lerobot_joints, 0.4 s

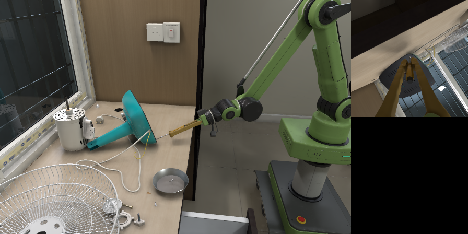R joints 68 29 147 -7 21 31, 338 -780 46, 29 -89 -36, 92 17 35, 8. Torso joints 14. Camera 1252 -644 606, -88 -12 -46, -13 99 0
{"j1.pos": 68.4, "j2.pos": 29.3, "j3.pos": 146.9, "j4.pos": -7.4, "j5.pos": 21.0, "j6.pos": 30.8, "grip.pos": 8, "t1.pos": 14.4}

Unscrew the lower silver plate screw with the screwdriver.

{"j1.pos": 68.6, "j2.pos": 29.5, "j3.pos": 147.0, "j4.pos": -7.7, "j5.pos": 20.7, "j6.pos": -13.2, "grip.pos": 0, "t1.pos": 14.4}
